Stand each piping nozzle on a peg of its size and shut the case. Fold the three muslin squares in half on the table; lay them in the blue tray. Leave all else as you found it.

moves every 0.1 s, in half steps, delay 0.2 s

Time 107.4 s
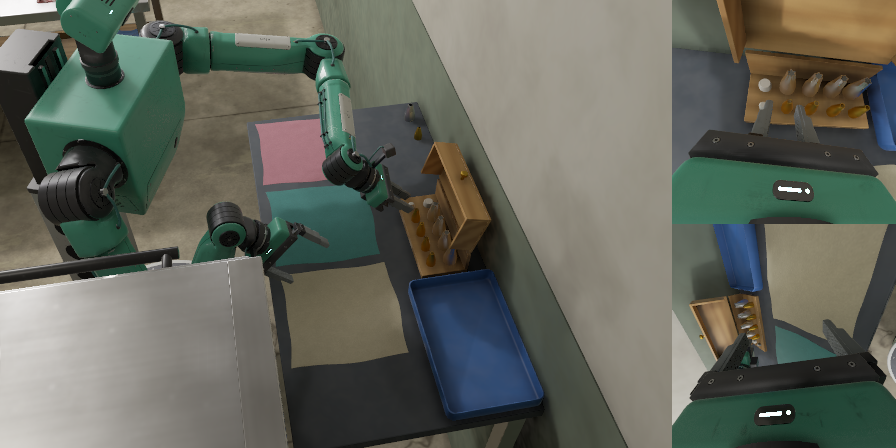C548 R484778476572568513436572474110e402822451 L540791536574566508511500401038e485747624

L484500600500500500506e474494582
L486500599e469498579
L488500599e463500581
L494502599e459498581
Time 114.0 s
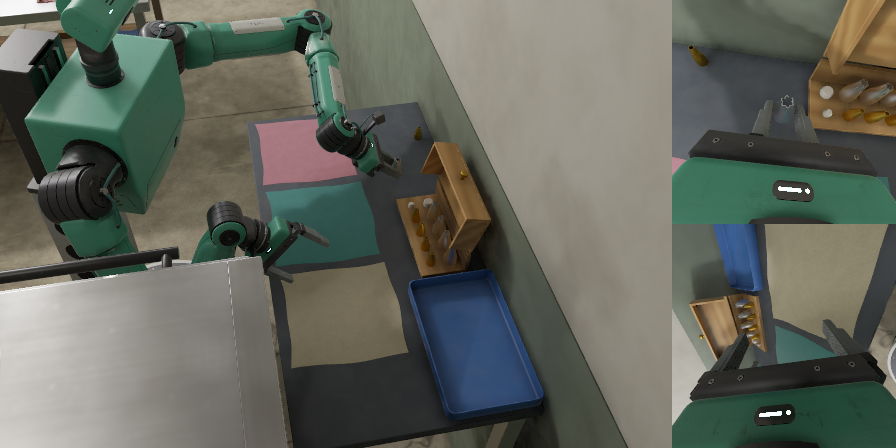C548 R485778476572569513436572474110e402822451 L539794556573567512515501401031e480748641

L541500432e523508415
L551504463e514508439
L556508490e506508467
L548514506
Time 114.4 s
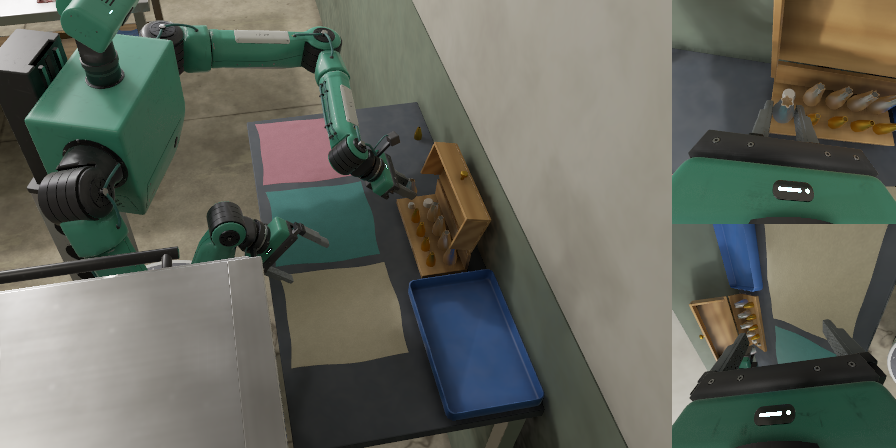C548 R485778476572569513436572474110e402822451 L550795541573567513517501401031e485749625

L535520510
L519518507
L509512503
hold
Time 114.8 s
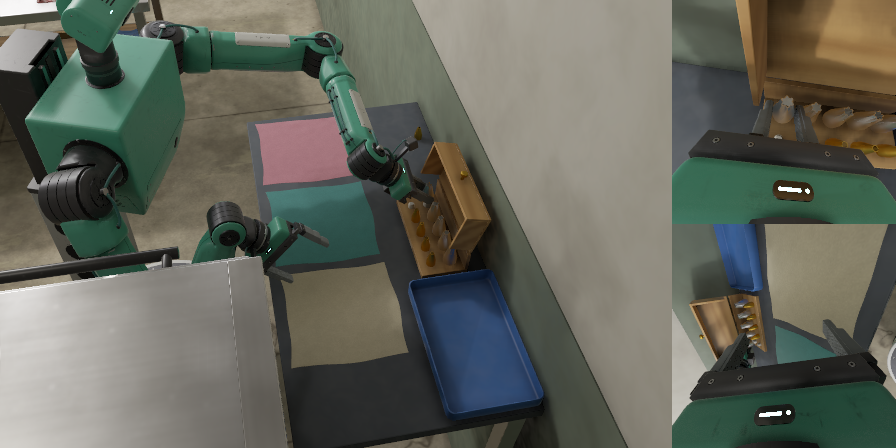C548 R485778476572569513436572474110e402822451 L557799542573567512516500401031e485750624

L499502503
L497502503
hold
hold
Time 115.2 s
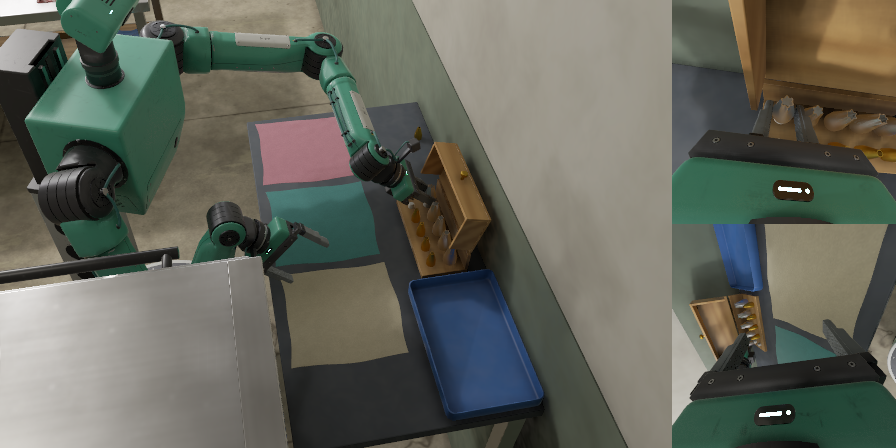C548 R484778476572568513436572474110e402822451 L558799542573567512516500401031e485750624

hold
hold
L497502503
hold
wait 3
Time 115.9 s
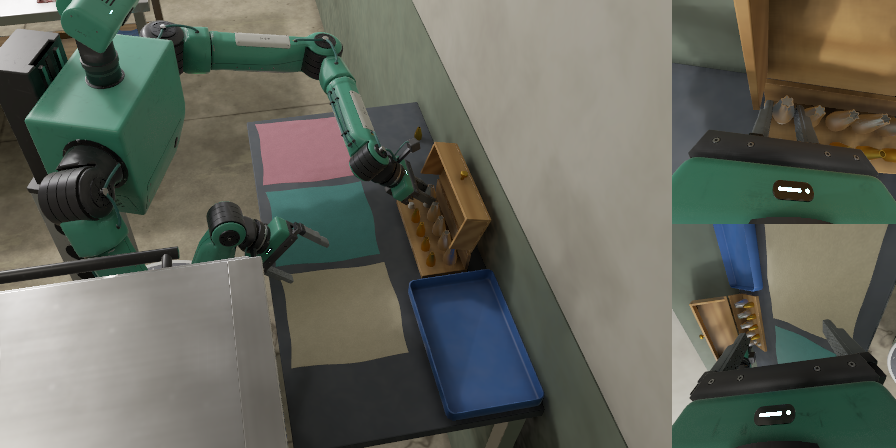C548 R485778476572569513436572474110e402822451 L557800542573567512516500401031e485751624

L498504501
L498508501
L496512501
L496510501
L498508501
L498508501
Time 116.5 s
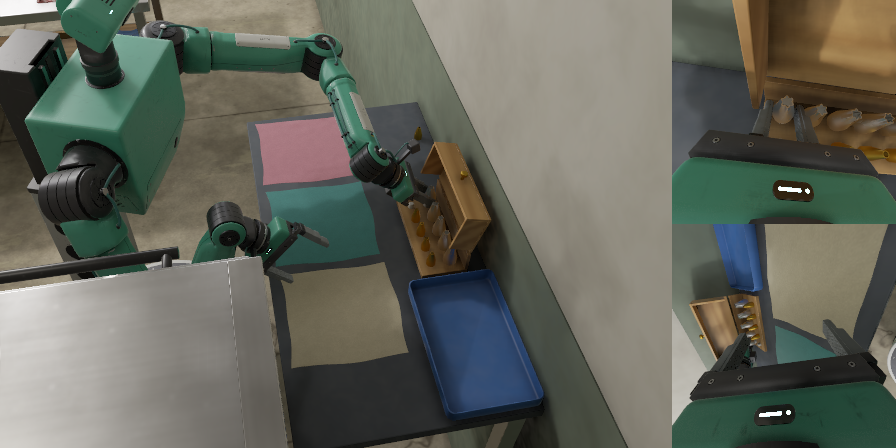C548 R485778476572569513436572474110e402822451 L557802542573567512516500401031e485752624

L498508501
L498506501
L496506501
hold
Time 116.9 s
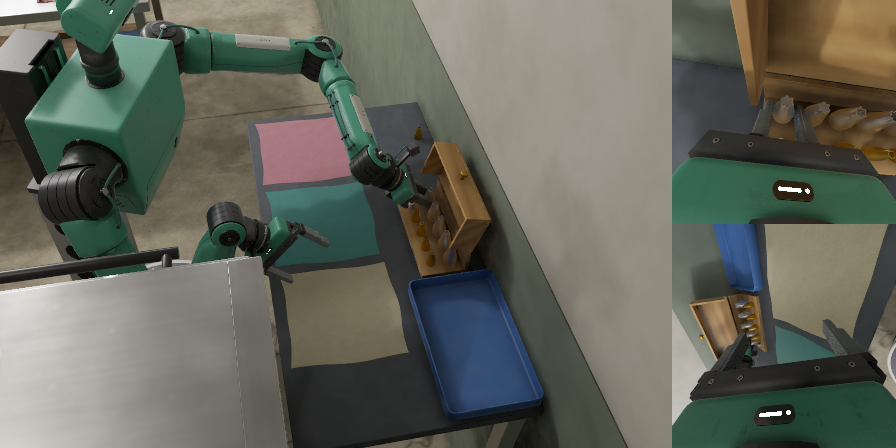C548 R484778476572569513436572474110e402822451 L558803542573567512516500401031e485753624

hold
hold
L498500501500500500510
L498500501500500500504
hold
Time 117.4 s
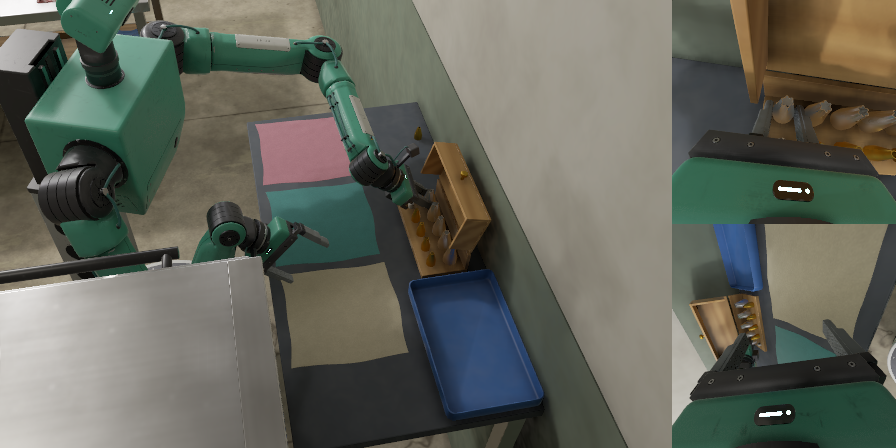C548 R484778476572569513436572474110e402822451 L557804542573567512516500401034e485753624

hold
hold
hold
L491496499
L485490499
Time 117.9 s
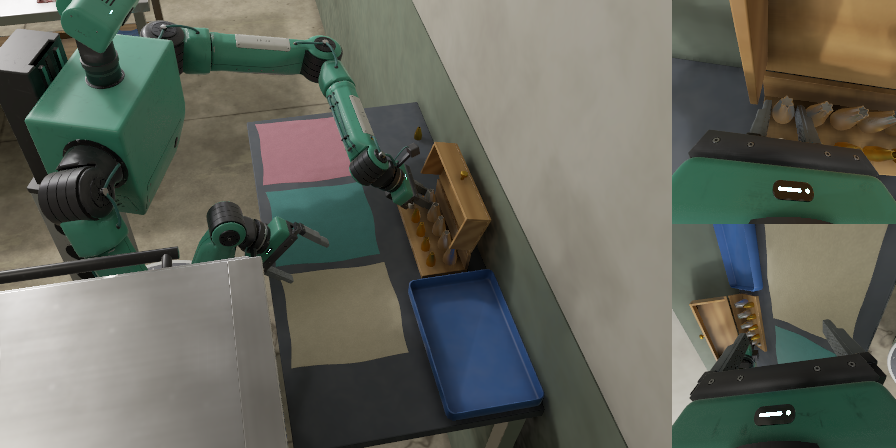C548 R485778476572569513436572474110e402822451 L558804542573567512516500401035e485753624

L476482497
L465472496e503490495
L454460494e503484497
L447454498e503484501
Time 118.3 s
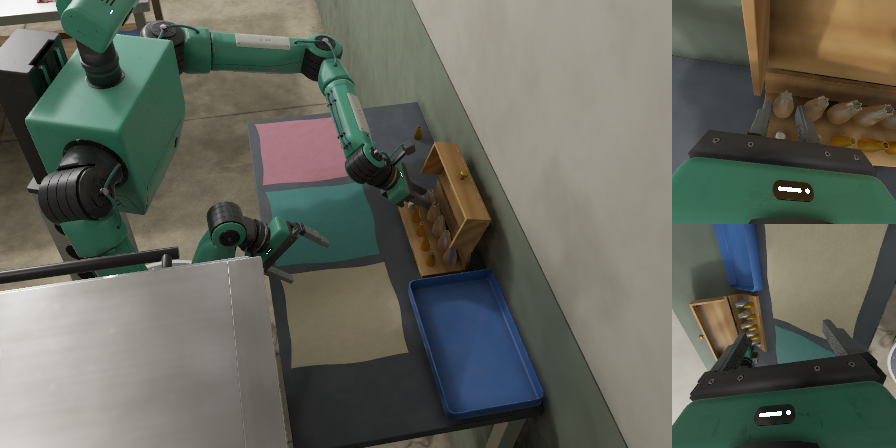C548 R485778476572569513436572474110e402822451 L552798542574567512516500401035e485751625

L447464525e497490522
L453474557501502502504e486494555
L463488581e478496574
L472498591500502500500e471498581
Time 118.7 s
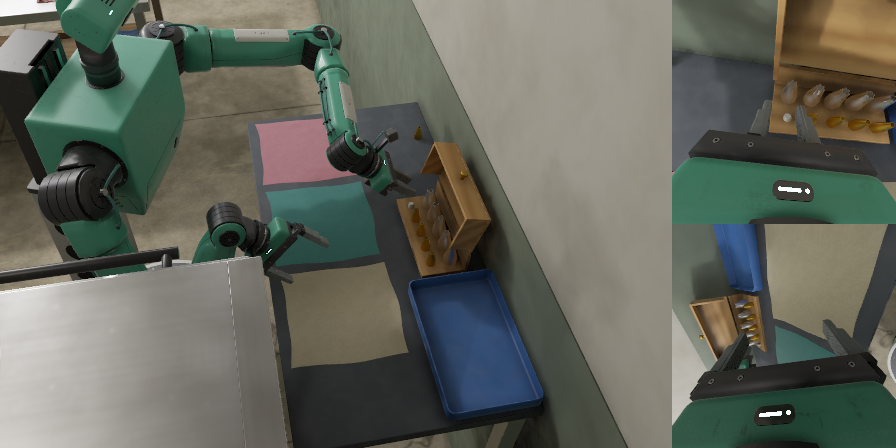C548 R485778476572568513436572474110e402822451 L541791549574567511515500401039e483747633

L486504595500504500500e465502581
L497506595e462500577
L509506594e462496571
L519506593500502500500
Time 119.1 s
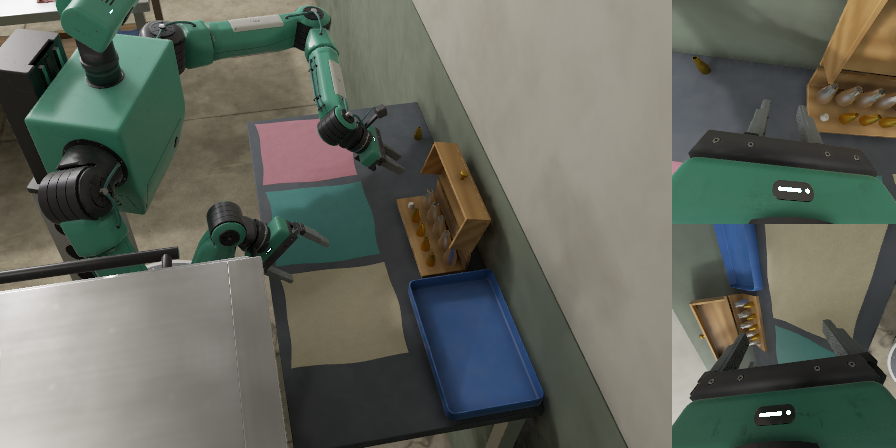C548 R485778476572568513436572474110e402822451 L539791567574567509513500401039e475745653

L526508593
L527508592
L527506590e467496540
L526508588e469494535
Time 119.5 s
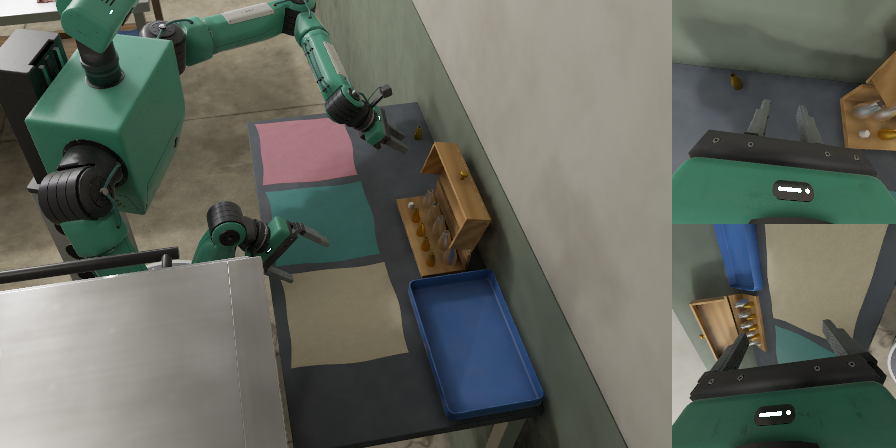C548 R485778476572568513436572474110e402822451 L545793588574567509512500401039e464745668

L528514581500502500500e476500524
L527524571e485506513
L525536546
L522546522
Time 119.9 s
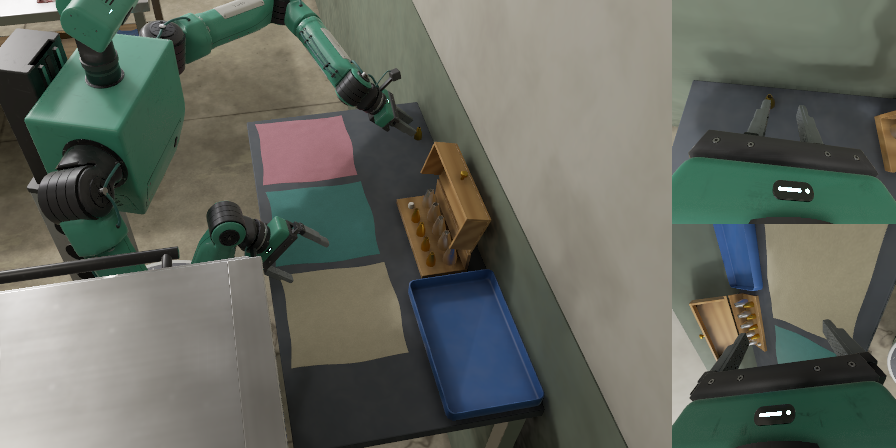C548 R484778476572569513436572474110e402822451 L551796606574567508511500401039e455743678

L517546507
L513536500
L508524498
L502514499
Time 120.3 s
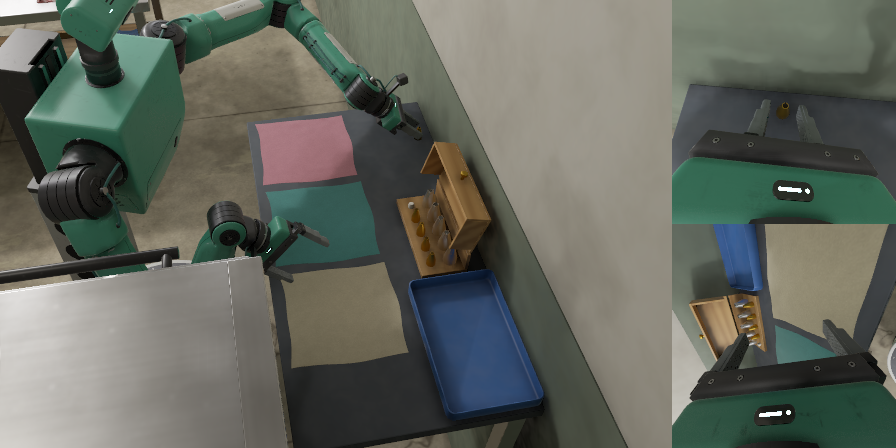C548 R485778476572569513436572474110e402822451 L556805609574567508511500401039e456747676

L500508500
L497502499
hold
hold
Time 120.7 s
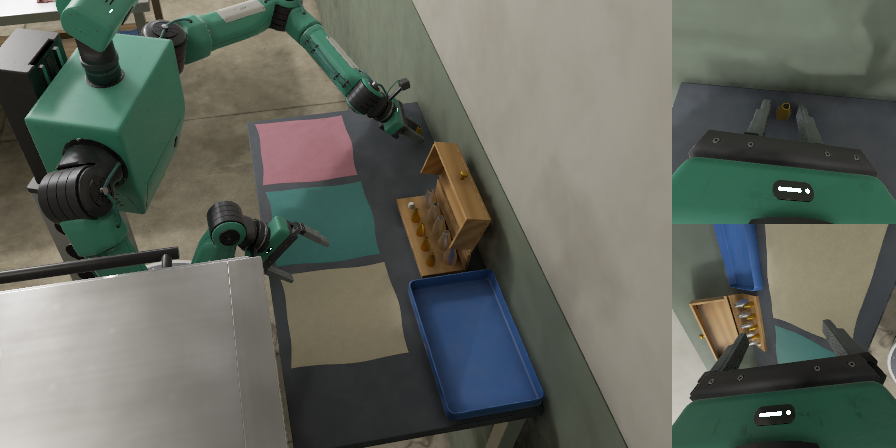C548 R485778476572569513436572474110e402822451 L557807609574567508511500401039e457748676

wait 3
L497500497
hold
hold
L497500499
hold
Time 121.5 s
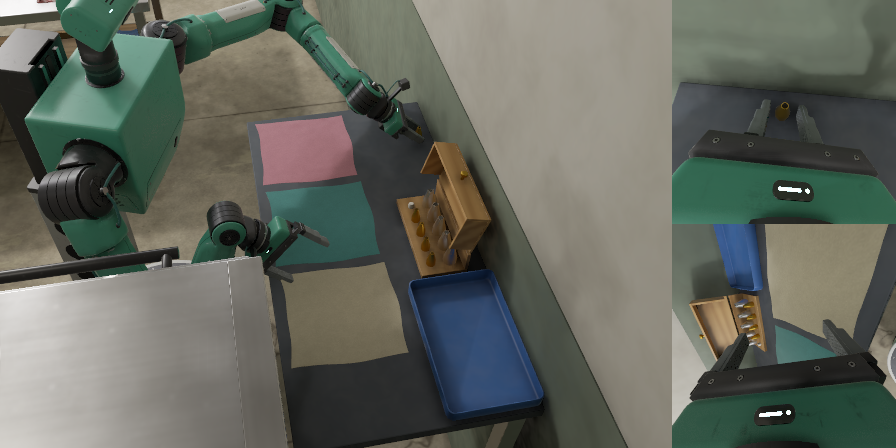C548 R485778476572569513436572474110e402822451 L557807609574567508511500401039e457748676

L497500499500500500496
L498500501
hold
L496500501500500500496
hold
L497500499500500500496
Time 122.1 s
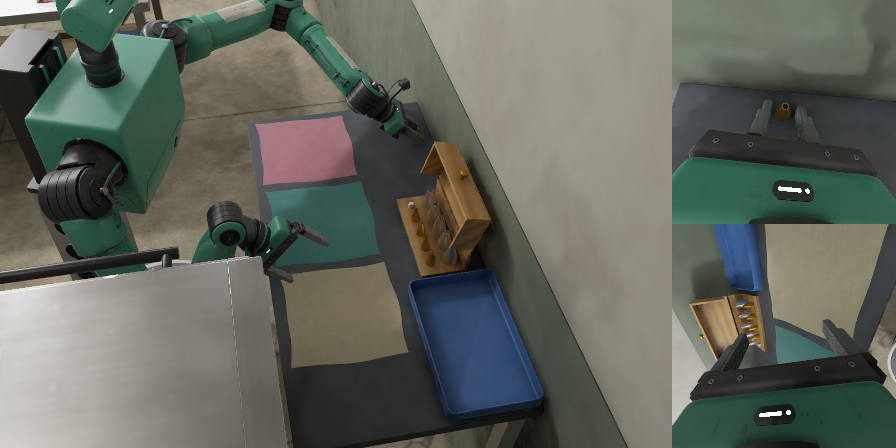C548 R485778476572569513436572474110e402822451 L557807609574567508511500401031e457748676

hold
L497500499500500500496
hold
L496498499500500500496
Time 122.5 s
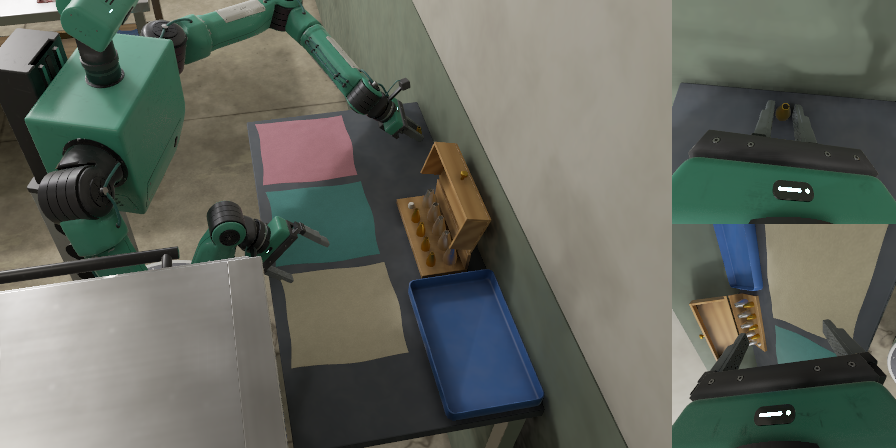C548 R485778476572569513436572474110e402822451 L557807609574567508511500401023e457748676

hold
L497500499500500500496
hold
L497500499502500499496
hold
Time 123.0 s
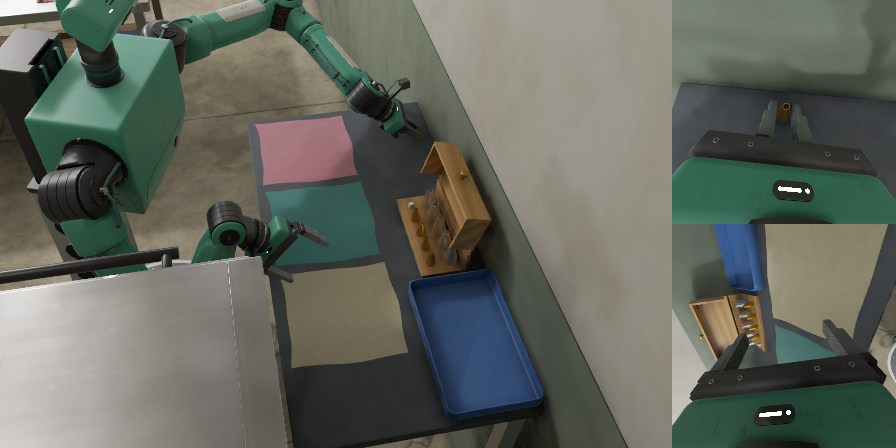C548 R485778476572569513436572474110e402822451 L557807609574567508511500401021e457748676

hold
L493494498
L491484499
L487470498
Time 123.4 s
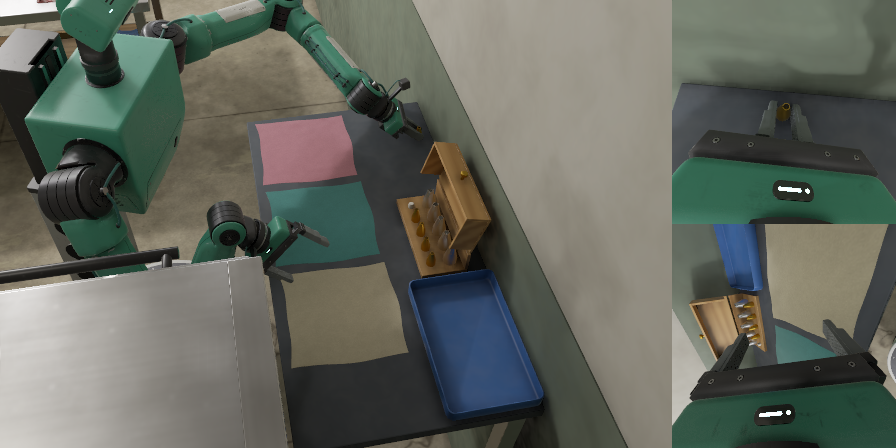C548 R485778476572569513436572474110e402822451 L557806609574567508511500401021e456748676

L479460492e513486489
L470464466
L468472439500498500500
L468484420
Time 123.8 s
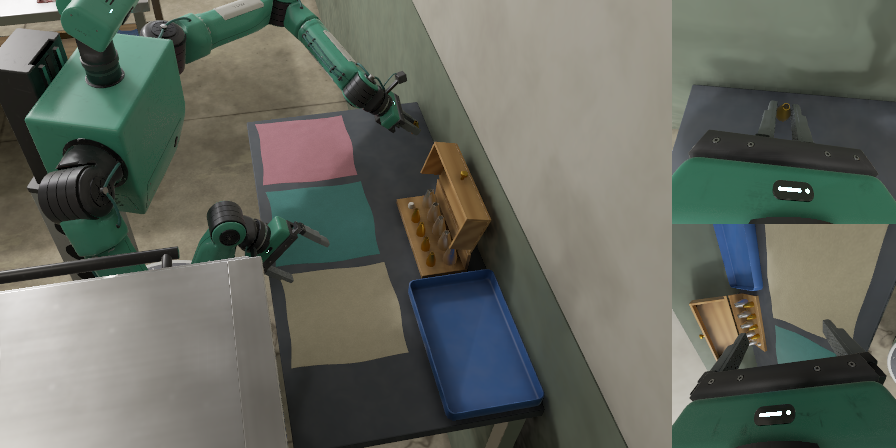C548 R484778476572568513436572474110e402822451 L552798604574567508511500401021e456744677

L466492408e553514441
L463496405e556514432
L463496405e556514425
L463498405e555512422
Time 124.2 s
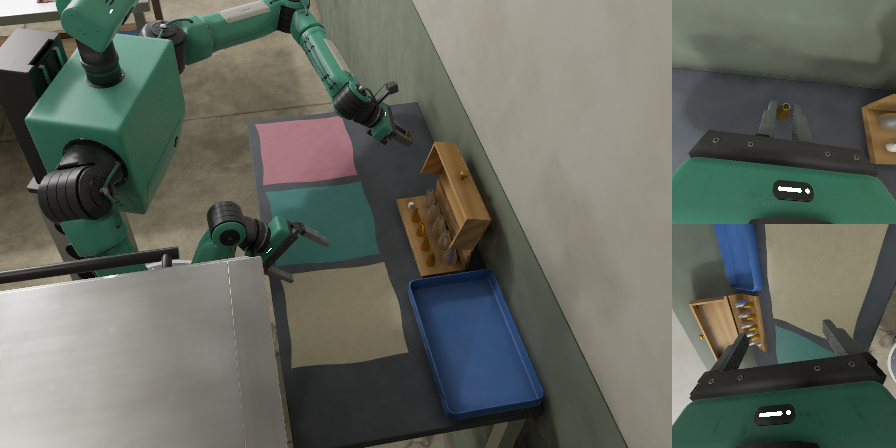C548 R485778476572569513436572474110e402822451 L545796584574567509512500401021e465746667

L467498404500498500500e553512418
L475496403
L483498402
L499500404e542514402
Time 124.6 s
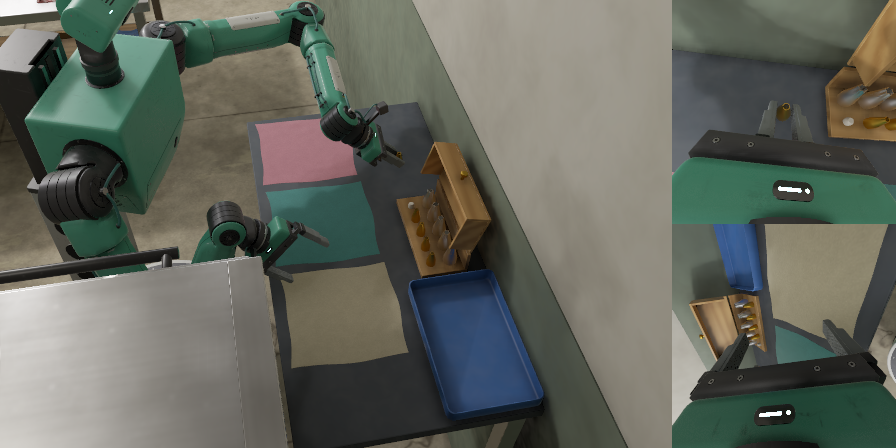C548 R485778476572569513436572474110e402822451 L539796566574567510513500401021e475748651

L511500410e536510404
L517498421499500498500e529506413
L517502434
L518510458
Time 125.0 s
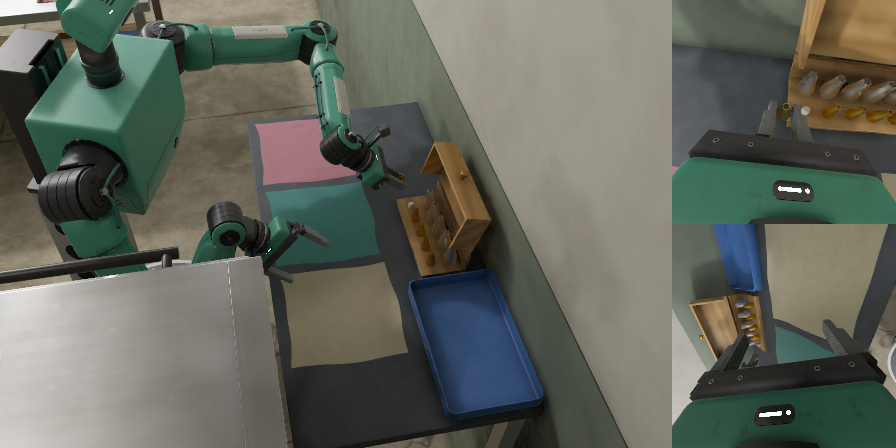C548 R485778476572569513436572474110e402822451 L542796544574567510513500401021e483749633

L519520481
L515520495
L509514501
hold
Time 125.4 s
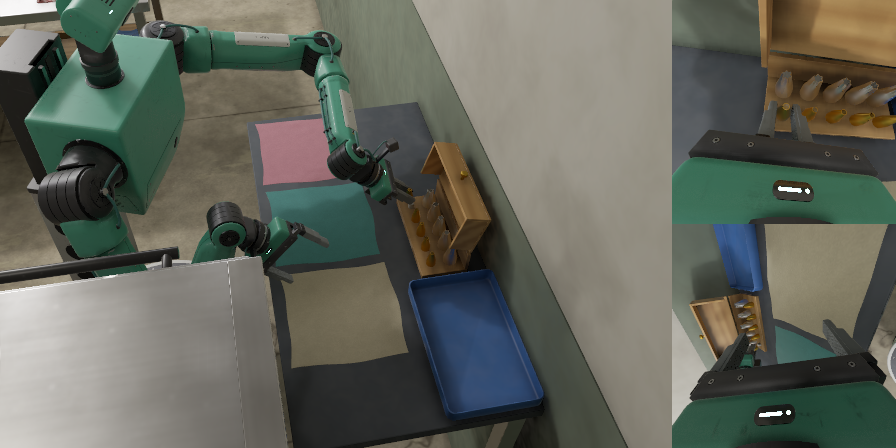C548 R485778476572569513436572474110e402822451 L546799540574567510513500401021e484751626

hold
L498500501
hold
hold
hold
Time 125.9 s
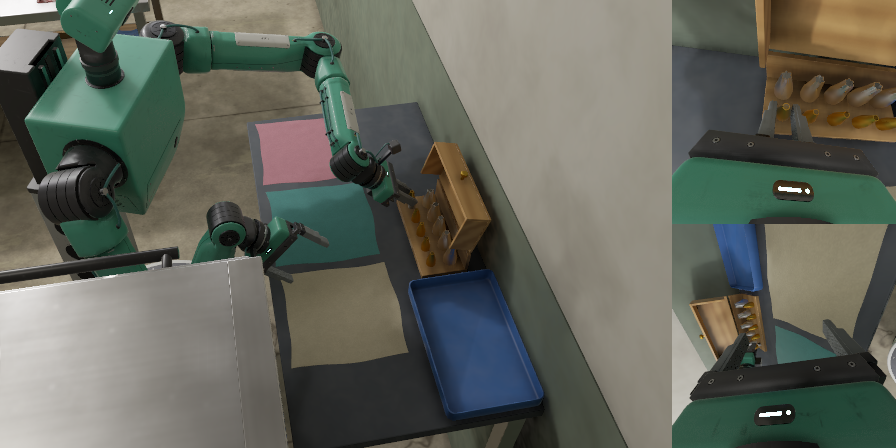C548 R484778476572569513436572474110e402822451 L546800540574567510513500401021e484752626

hold
L496500501
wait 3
L498502501
L499506503
L499510503
L498512501
L497510499
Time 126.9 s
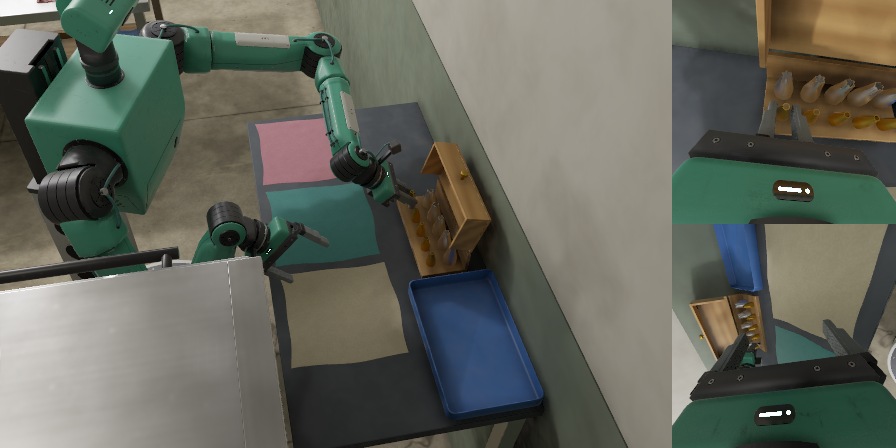C548 R485778476572569513436572474110e402822451 L546801541574567510513500401021e484752627

L497510499
L496510501
L496508501
L496506501
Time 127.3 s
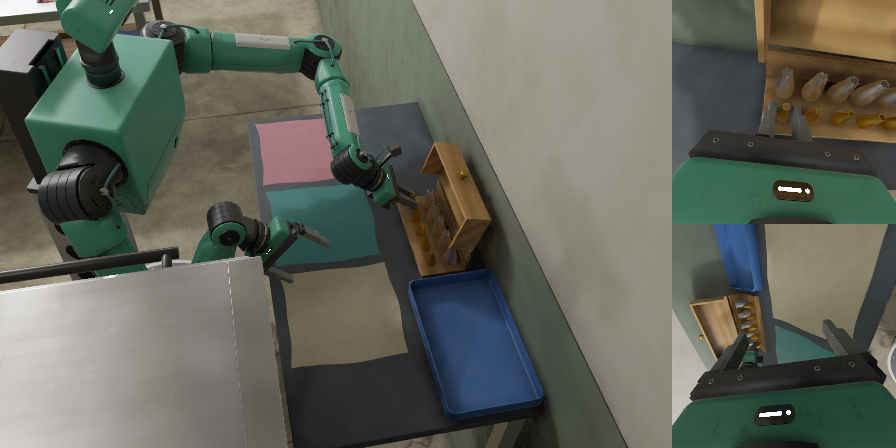C548 R485778476572569513436572474110e402822451 L547803540574567510513500401021e484754626

L496506501
hold
L496502501
hold
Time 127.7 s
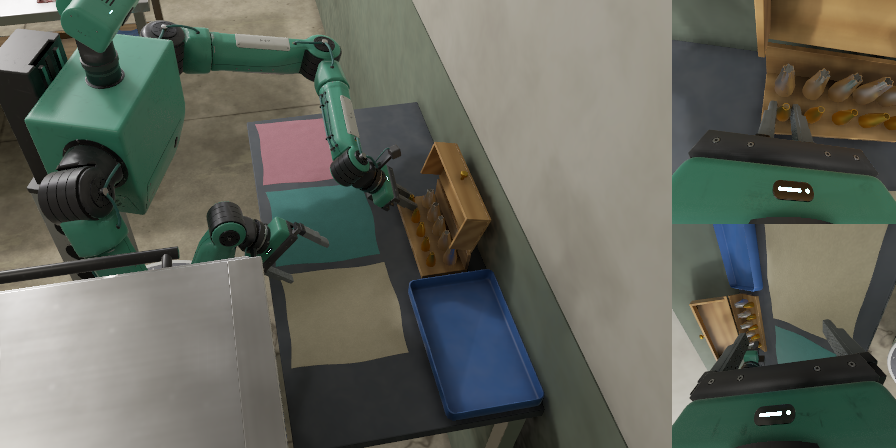C548 R485778476572569513436572474110e402822451 L547804540574567509513500401021e484754626

hold
L496502501500500500510
L496502501500500500508
hold
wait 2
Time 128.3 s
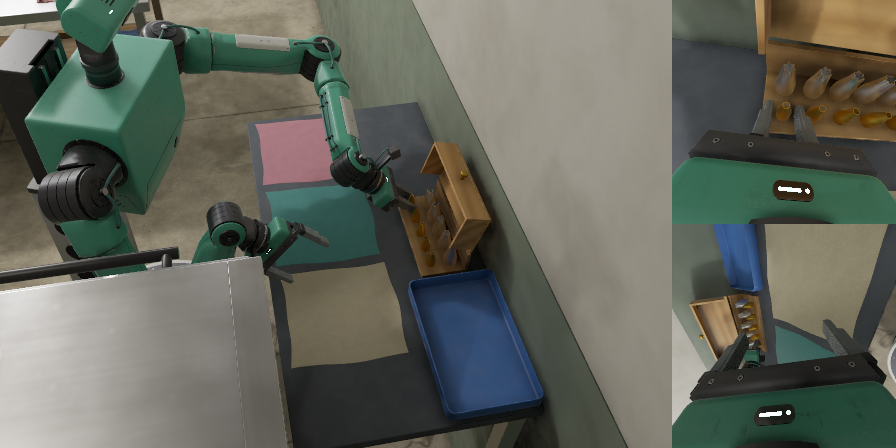C548 R484778476572569513436572474110e402822451 L546804541574567509513500401029e484754626

hold
L496494499
L491486499
L483474499
L477464499e505486490
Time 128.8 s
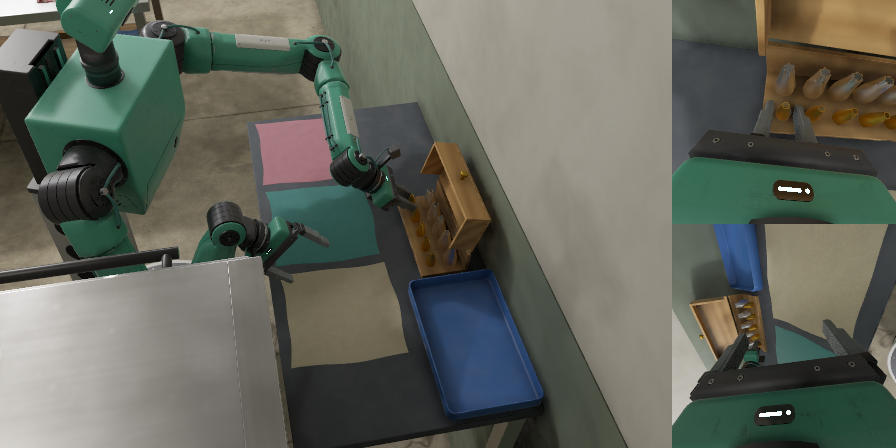C548 R485778476572569513436572474110e402822451 L545802540574567509513500401029e484754626

L471452495e507476489
L472440490501500502503
L483428480500498506500
L499420471497496511500
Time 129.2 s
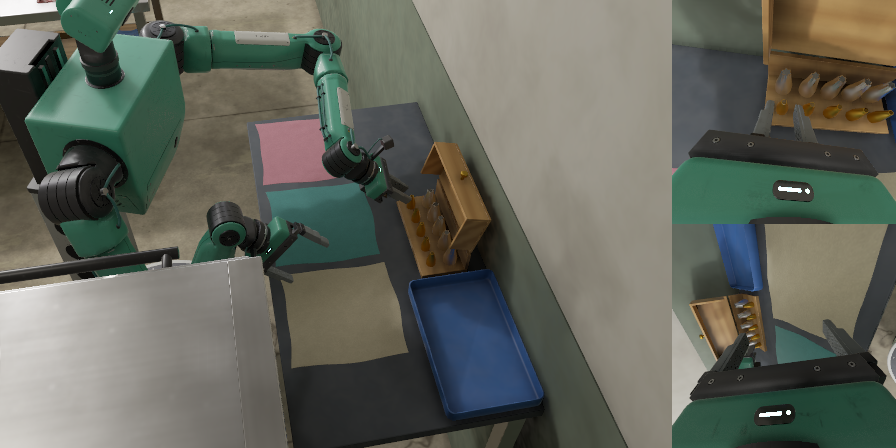C548 R484778476572568513436572474110e402822451 L540790539573567509513500401032e485748627

L510418465498496513500e513460454
L516418463499496515505e512458446
L516418463499498515500e509460444
Re508500499 L516420463498498513500e508462439
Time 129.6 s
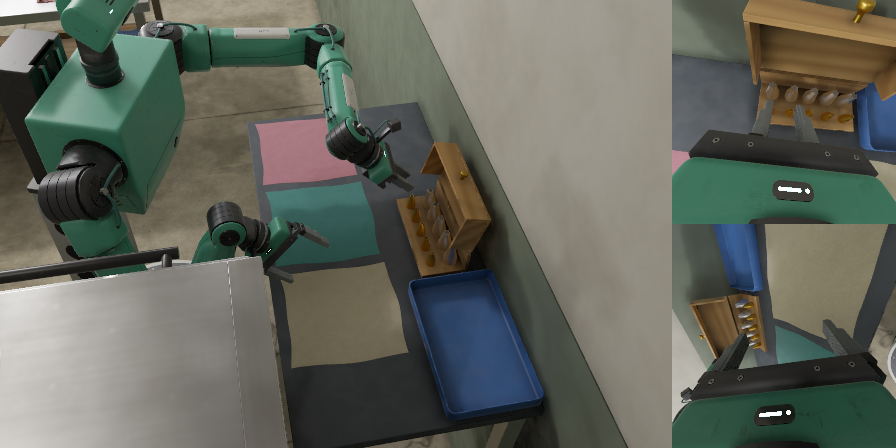C548 R485778476572569513436572474110e402822451 L543772531565575510515500401037e487739618

L518420465496496514500e506460433
L525426467497496516503
L543444471498498513500
L557468482499498511500
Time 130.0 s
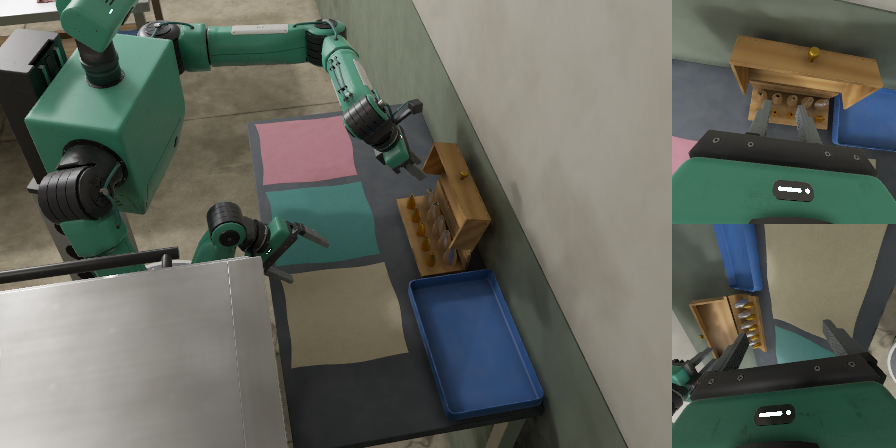C548 R485778476572568513436572474110e401822451 L548757524557582510517500401040e488729607

L560488491498498507500
L556500497497498505500
L545506502
L534506502498500501500
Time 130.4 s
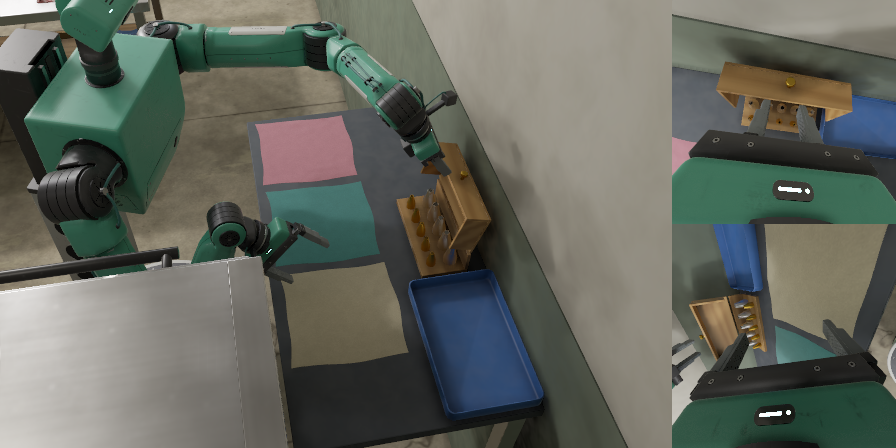C548 R485778476572569513436572474110e401822451 L562753520550586510519500402040e488725596

L521506501
L511504503500500500500
L503502503
hold
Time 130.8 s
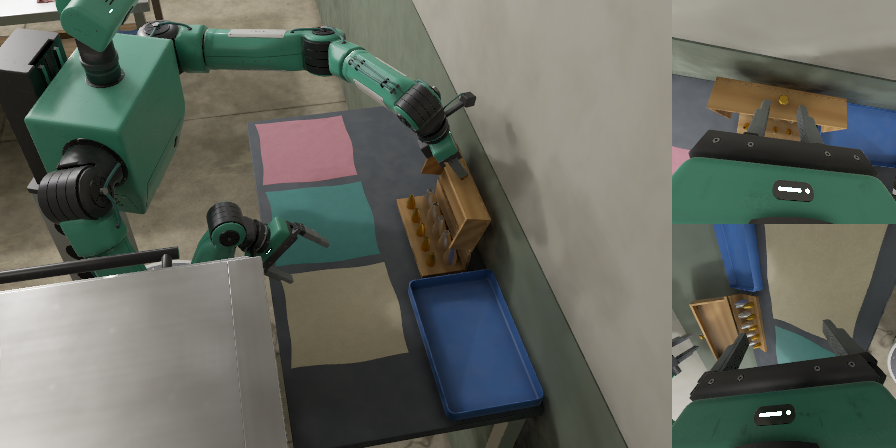C548 R484778476572568513436572474110e401822451 L567754520549587510519500402040e488725593

hold
L499504503
L501508502500500500497
L501512504
L503516503500500500497
